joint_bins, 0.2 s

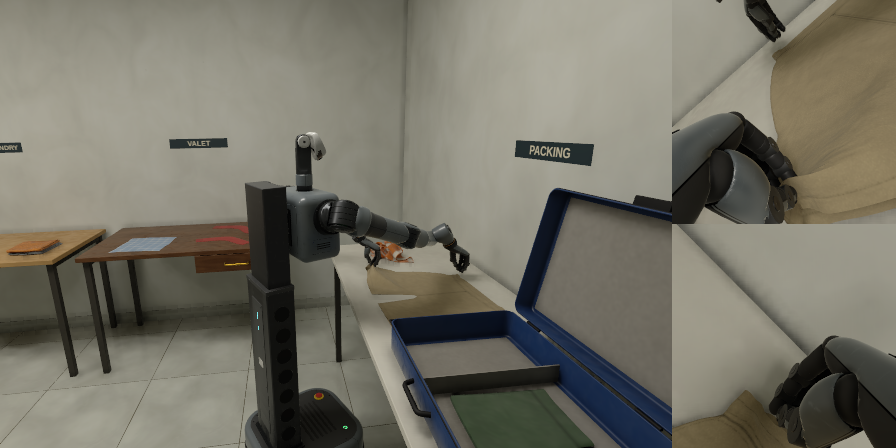R joints 66 20 -69 41 41 -53 62, 787 -130 55, -1 -1 -100, 97 -23 0, 0, tips 15 51 118, 24 54 123, 6 55 124, -13 52 121. L joints 50 74 -68 117 -130 45 -136, 478 137 62, -1 1 -100, -91 41 1, 0, tips 17 -44 120, 25 -59 124, 6 -58 124, -13 -52 121. Torso joints 669. Base. Camera -606 -1299 723, 51 83 -25, 85 -53 -2

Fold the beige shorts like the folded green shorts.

128 129 129 130 128 127 128 0 126 116 135 128 134 132 128 130 130 128 129 128 128 128 128 128 129 129 128 0 128 128 128 128 128 128 128 128 128 128 128 128 128 128 128 128
